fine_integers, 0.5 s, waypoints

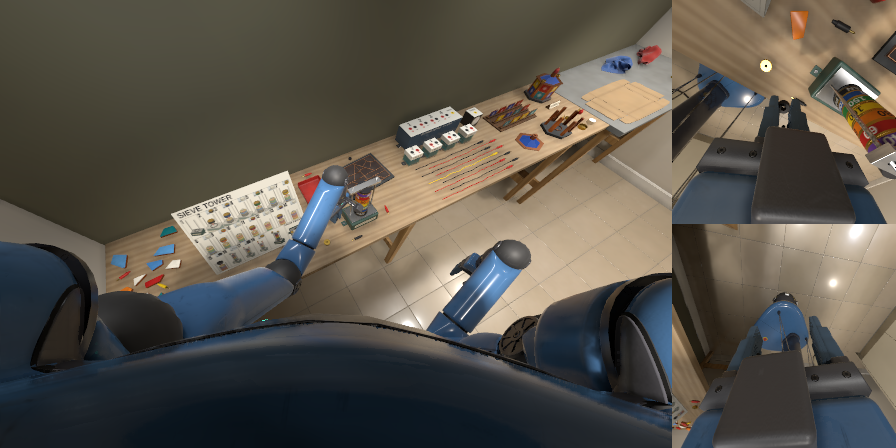R 316 -416 168, 0 0 -100, -65 -76 0, 69. L 531 27 174, -1 0 -100, 78 -62 -1, 17. Base. Camera 95 3 909, 48 2 -87, 5 -100 0
31572,-41580,16830,29495,-10784,-25,6867,53122,2696,17400,-28262,-13597,61,1673,0,0,0

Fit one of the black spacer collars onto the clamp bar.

31611,-41589,16820,29495,-10784,-36,6867,61249,707,28461,-28268,-13736,51,0,-1,6,2
